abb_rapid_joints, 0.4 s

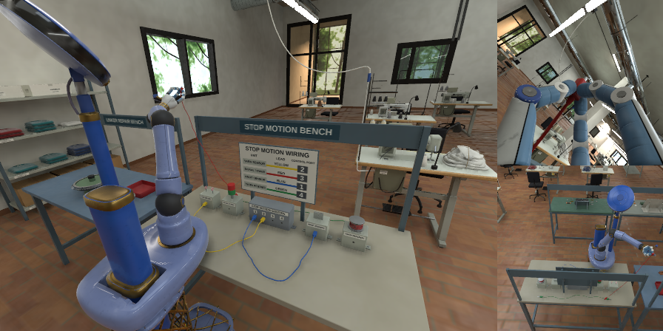R joints -27 19 27 84 44 -70 -4, 588 322 1544, 87 -7 50, -32 -84 44, 7, tips 0 -14 144, 5 2 142, -13 9 145. Torso joints 580. Base. Camera -511 -643 1604, 83 41 -37, 42 -91 -5
MoveAbsJ [-27.1,19.0,26.9,84.5,43.7,-70.1,-4.0], vmax, fine, tool0;
g_MoveTo 7.4;
Set_thumb [0.0,-14.1,144.3];
Set_index [5.1,1.5,141.6];
Set_middle [-13.1,8.5,145.1];
Set_torso [580.4];
Set_base [0.0,0.0,0.0];

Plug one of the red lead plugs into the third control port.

MoveAbsJ [-33.3,21.4,27.0,71.8,49.0,-77.1,-21.5], vmax, fine, tool0;
g_MoveTo 4.5;
Set_thumb [-2.0,8.3,130.9];
Set_index [-1.9,-1.9,137.6];
Set_middle [10.8,-16.0,121.6];
